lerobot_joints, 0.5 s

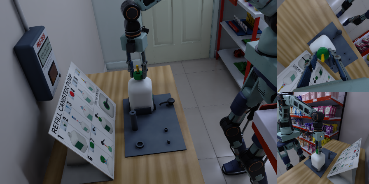R joints 13 46 17 72 -13 65 -56, 633 -34 202, -1 1 -100, -87 49 1, 45. Torso joints 419. Camera 716 903 804, -6 -80 -60, -98 15 -10
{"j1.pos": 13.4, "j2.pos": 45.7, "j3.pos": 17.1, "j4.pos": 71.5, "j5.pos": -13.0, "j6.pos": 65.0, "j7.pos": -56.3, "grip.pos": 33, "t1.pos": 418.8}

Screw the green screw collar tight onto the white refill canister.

{"j1.pos": 5.6, "j2.pos": 44.5, "j3.pos": 4.0, "j4.pos": 72.2, "j5.pos": -3.2, "j6.pos": 63.8, "j7.pos": -3.7, "grip.pos": 26, "t1.pos": 418.8}
